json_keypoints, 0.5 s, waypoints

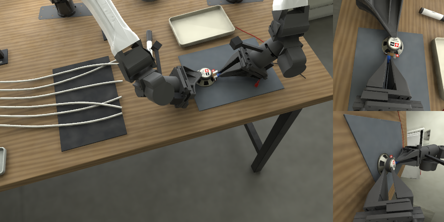R 415 123 809, -20 87 -44, -9 44 90, 15. L 413 198 810, 4 -67 -74, -100 -7 1, 8. Camera 942 31 1522, -50 0 -86, 7 100 -4
{"right": {"points": [438.5, 18.4, 862.6, 416.6, 115.7, 793.6, 413.6, 130.9, 824.9]}, "left": {"points": [407.6, 278.5, 898.9, 398.6, 196.9, 810.2, 426.9, 198.9, 810.0]}}

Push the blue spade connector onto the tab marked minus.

{"right": {"points": [438.5, 18.3, 862.6, 416.4, 115.9, 794.2, 413.5, 130.9, 825.2]}, "left": {"points": [408.1, 274.7, 898.3, 403.0, 194.0, 809.1, 422.9, 195.2, 809.1]}}
